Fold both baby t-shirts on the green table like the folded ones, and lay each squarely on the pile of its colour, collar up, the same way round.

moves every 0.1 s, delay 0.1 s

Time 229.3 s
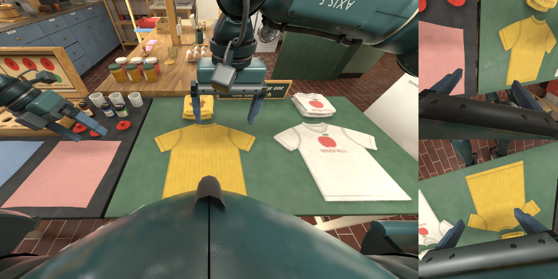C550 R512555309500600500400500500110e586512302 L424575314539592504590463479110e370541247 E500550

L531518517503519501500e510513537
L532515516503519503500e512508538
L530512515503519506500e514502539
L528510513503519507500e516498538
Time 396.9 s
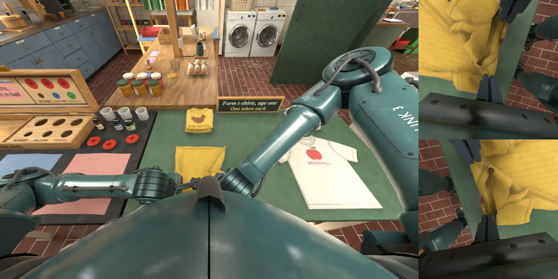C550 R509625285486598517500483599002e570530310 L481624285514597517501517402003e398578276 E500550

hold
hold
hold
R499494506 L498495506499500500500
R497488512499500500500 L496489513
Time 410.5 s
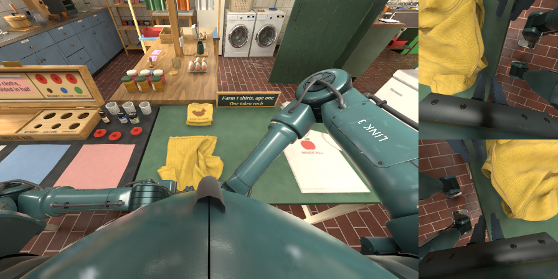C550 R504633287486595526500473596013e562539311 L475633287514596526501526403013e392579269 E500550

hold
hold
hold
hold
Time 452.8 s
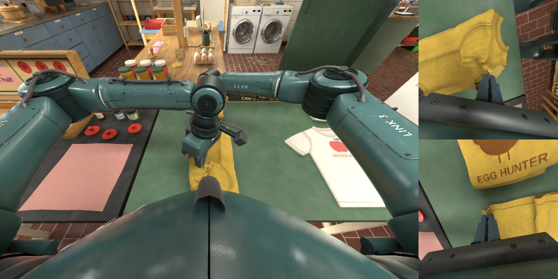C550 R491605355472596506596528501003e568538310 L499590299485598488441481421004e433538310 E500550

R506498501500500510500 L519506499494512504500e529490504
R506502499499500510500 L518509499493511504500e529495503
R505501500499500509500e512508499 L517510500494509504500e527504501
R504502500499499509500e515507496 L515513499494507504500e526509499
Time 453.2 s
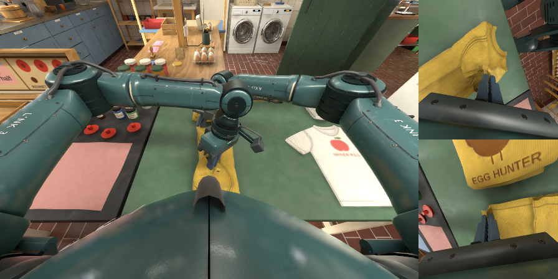C550 R493604355459591505591541500003e576541308 L507592298476595482430470435004e446536311 E500550

R504503500500499509500e515511495 L513516499494506504500e524510499
R504505500500500508500e514514495 L512517499495506503500e523506498
R503503501500500506500 L510513500496505502500e519500498
R502503500500500505500 L506510500497503502500e514498499
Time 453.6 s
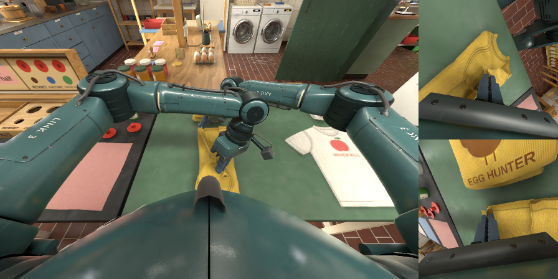C550 R495607355448586504586552501003e582546306 L512600298469592477427461444004e455539310 E500550

L503506500e508499499
L501502500e502499500
Le500499500
L499501500500501500500
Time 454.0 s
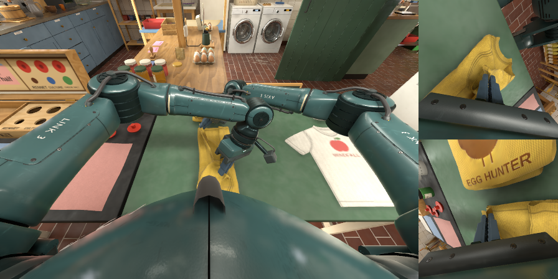C550 R495607355446584504584554501003e583547306 L513601298467591476426459446004e457538310 E500550

hold
hold
hold
hold
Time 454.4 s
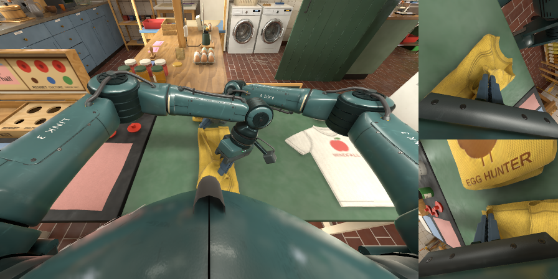C550 R495607355446584504584554501003e583547306 L513602298467591476426459447004e457539310 E500550

R501501500500500501500 L500501500499500501500
R501502500500500502500 L500503501
R502503500500500503500 L500506502498500503500
R502503500500500503500 L500507503498500504500
R503504500500500503500 L500508503497500504500
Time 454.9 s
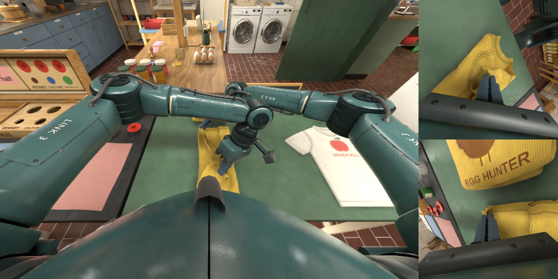C550 R496608355443582504582557501003e585549305 L513604299464589474427455448004e460541309 E500550

R502504499500500504500 L499507504497500503500
R502503500500500504500 L499506503498500503500
R502502500 L500504502499500502500
R501501500500500501500
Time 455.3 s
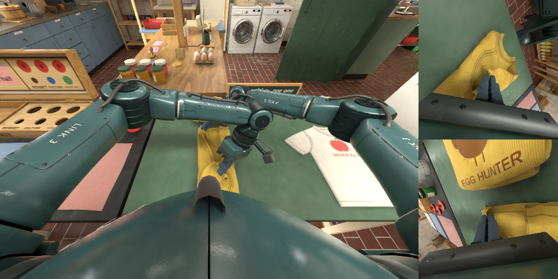C550 R497610355439579504579561501003e586551304 L513606300460587471429450450004e462543309 E500550

R500500500500500500515 L500500501500500500514
R503499500 L502498501
R507498500 L504496502
R510496499 L506493504
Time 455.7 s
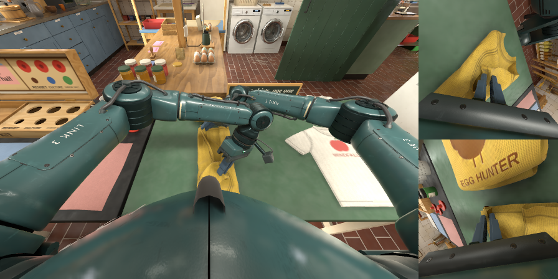C550 R498610355439579504579561501017e588551304 L514606300459587471430450450018e463543309 E500550

R512494499 L506491505
R514491499 L507489505
R516488499 L507487505e508490499
R515485499 L506485504e507483499
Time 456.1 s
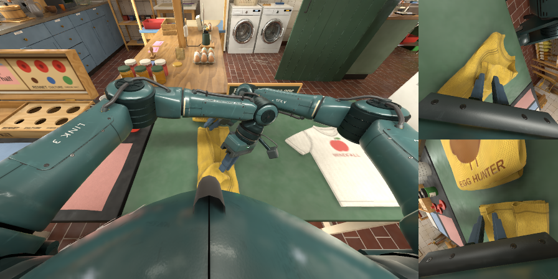C550 R503607355439579504579561501018e593549302 L517602302459587471430450450018e466540308 E500550

R513485500 L505485504e507481499
R508490500 L503490503e505489500
Le501497499
R500500500
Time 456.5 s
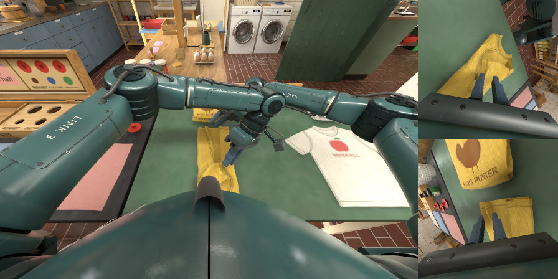C550 R508602355439579504579561501018e596547301 L518597304459586471430450450018e468535308 E500550

hold
hold
R500496500e500496500 L500496500e501495500
R500488500e500488500 L500488500e501487500
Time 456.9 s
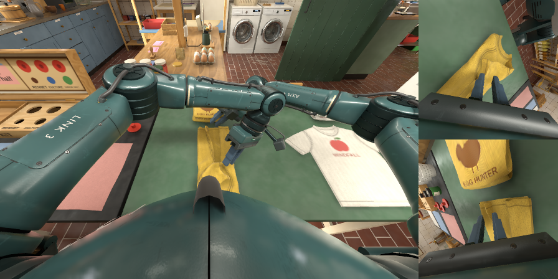C550 R508601355439579504579561501018e596547301 L518597304459586471430450450018e468535308 E500550

R500479500e500481500 L500480500e500480500
R500475500e501477500 L500475500e500477500
R500477500e501479500 L500477500e500479500
R500482500e500482500 L500482500e500483500
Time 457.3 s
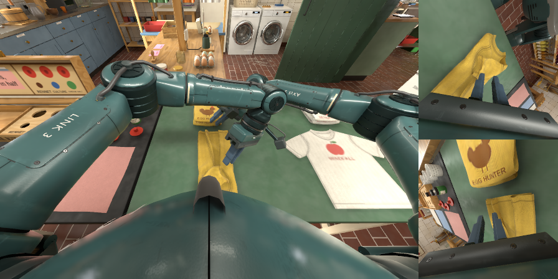C550 R508599355439579504579561501018e596546301 L518595304459587471430450450018e468533308 E500550

R500481500e500481500 L500481500e500482500
R500482500e500482500 L500482500e500482500
R500483499e500483500 L500483500e500483500
R500484499e500483499 L500484500e501483500
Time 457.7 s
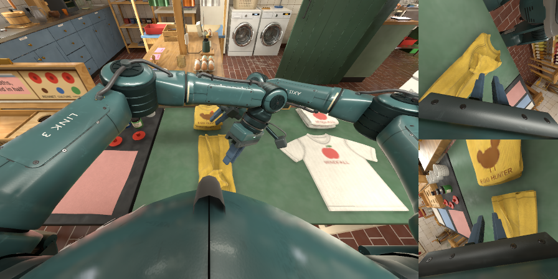C550 R508599355439579504579561501018e596546301 L518595304459587471430450450018e468534308 E500550

R500487500e499483500 L500487500e501484500
Le501492500
hold
hold
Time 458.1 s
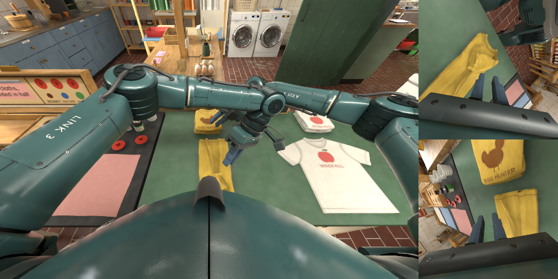C550 R508602354439579504579561501018e596547301 L518597304459586471430450450018e468535308 E500550

hold
hold
R504500495502497499500 L496500499502498499500
R508500490503493496500 L491502497504496498500
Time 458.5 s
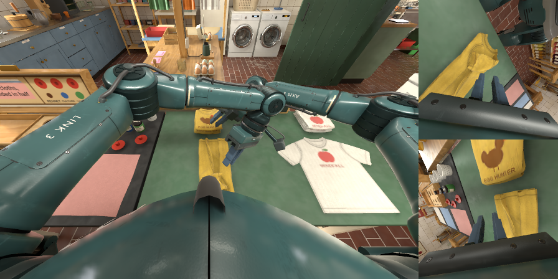C550 R508602354439579504579561503018e596547300 L518597304460587471430451448018e467535308 E500550

R513501483505489494500 L487504495506494497500
R516502479506486492500 L483506494508493496500
R518504476507485491500 L482507494509492495500
R517504476507484491500 L482507493509492495500
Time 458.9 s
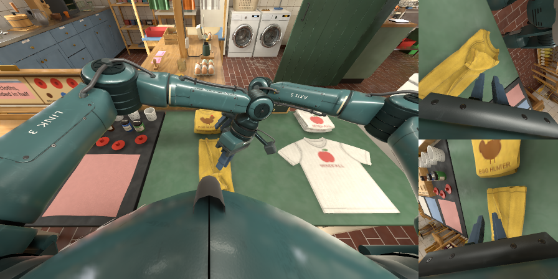C550 R515602345448585501583551523018e601544298 L511600301468592478433461437018e455533310 E500550

R516504476506484492500 L484507493509491496500e474491501
R515505475506484492500e510493495 L485507493509491496500e476493502
R514506475506485491500 L486507493509492496500e478495500
R511504476507485491500 L487508493509492495500
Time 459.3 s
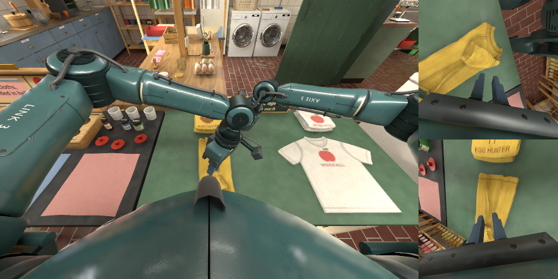C550 R521604335459591498581537546018e606541295 L504602298477596487440475424018e444530311 E500550

R509508473507484491500 L488510493509492495500
R507506475507485492504 L491508494509492495504
R505506474506485492500 L492509494508491495500
R502507474506484493500 L493510494507491495500
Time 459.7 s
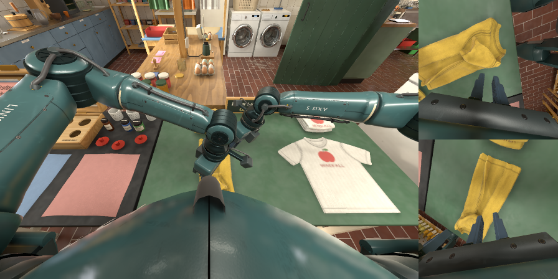C550 R524606324471596500571522567022e608539294 L500606295485599497448490415022e437530310 E500550

R500508473506483494500 L494510493505490495500
R500509473506483495500 L495510493503489494500
R500509472506483496500 L495511493502488493500
R500511472505482497500e500500500 L495512493502488493500
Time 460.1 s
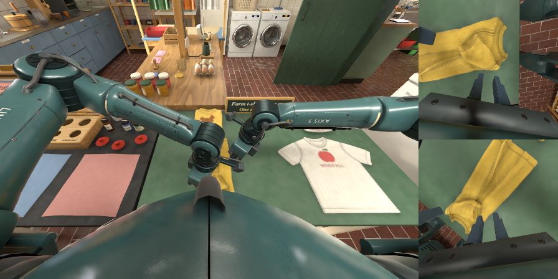C550 R524610313478598503553510584022e608539294 L498611292495600501462499407022e431533309 E500550

R500512471505482496500 L496512493502488493500
R500512471506483496500 L496513493502488494500
R500514470506483496500 L497513494503488494500
R500514471506483497500 L497513494503489493500
